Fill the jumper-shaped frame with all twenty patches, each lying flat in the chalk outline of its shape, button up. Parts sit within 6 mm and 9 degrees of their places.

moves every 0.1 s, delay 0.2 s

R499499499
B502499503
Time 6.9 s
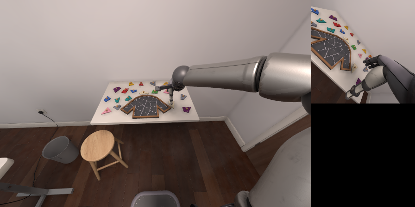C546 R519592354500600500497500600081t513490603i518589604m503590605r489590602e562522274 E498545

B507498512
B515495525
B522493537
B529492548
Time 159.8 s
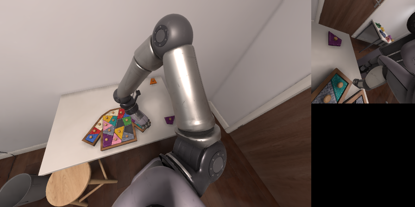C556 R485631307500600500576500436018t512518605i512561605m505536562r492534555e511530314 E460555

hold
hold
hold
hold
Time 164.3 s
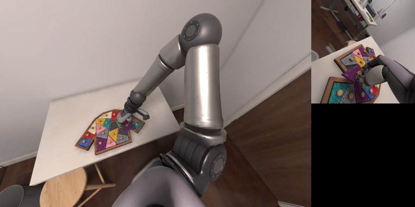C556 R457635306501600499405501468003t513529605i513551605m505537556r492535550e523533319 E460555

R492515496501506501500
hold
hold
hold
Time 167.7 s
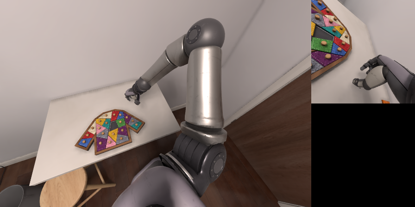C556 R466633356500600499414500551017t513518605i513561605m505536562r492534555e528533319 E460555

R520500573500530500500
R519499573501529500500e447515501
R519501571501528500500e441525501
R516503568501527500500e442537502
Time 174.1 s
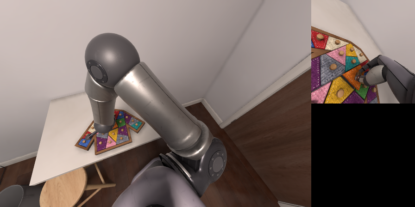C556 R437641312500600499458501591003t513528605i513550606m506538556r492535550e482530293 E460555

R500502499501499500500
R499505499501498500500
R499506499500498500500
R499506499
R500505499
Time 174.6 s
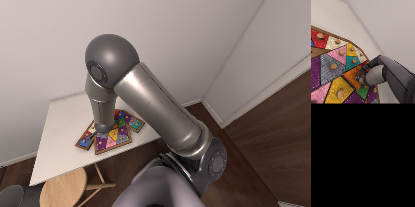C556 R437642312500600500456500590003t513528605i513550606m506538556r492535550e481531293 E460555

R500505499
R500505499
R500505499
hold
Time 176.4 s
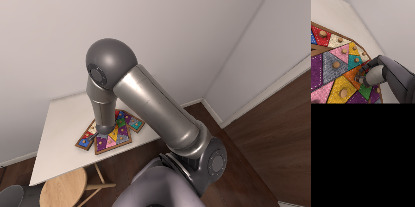C556 R437642312500600500456500590007t513526605i513553606m506537556r492535550e481531294 E460555

R501465505494494491500t500488499i500512499r500499504e521475492
R499459507492491487500m500498504e532479509
R498454508490489485500m500499504r500500503e541487527
R499454508490488484500m500500504
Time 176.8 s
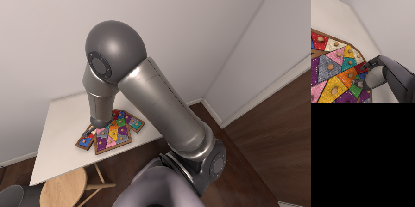C556 R438631314508600495452509587023t513515604i513564605m506537558r492534553e488524292 E460555

R501457507490489484500
R501464505491490486500r500500501
R501471503493492489500
R500481501496494492500
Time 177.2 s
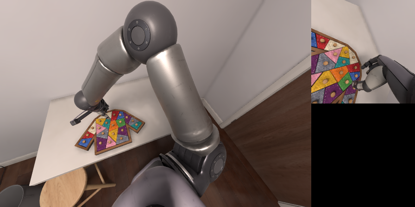C556 R438615316528595486444529578026t513513604i513566605m506537562r492534555e500523302 E460555

hold
hold
R500499499
hold
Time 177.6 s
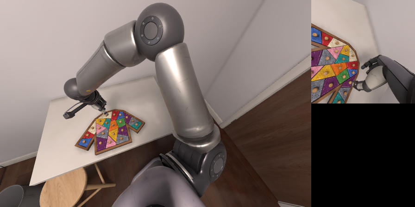C556 R438612316534593484443533575026t513513604i513566605m506537562r492534555e502524305 E460555

hold
hold
hold
hold
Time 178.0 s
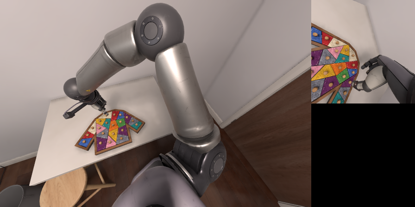C556 R438612316534593484443533575026t513513604i513566605m506537562r492534555e502524305 E460555

hold
hold
hold
hold
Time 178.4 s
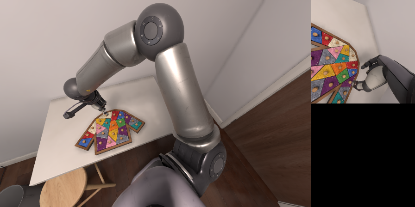C556 R438612316534593484443533575026t513513604i513566605m506537562r492534555e502524305 E460555

done
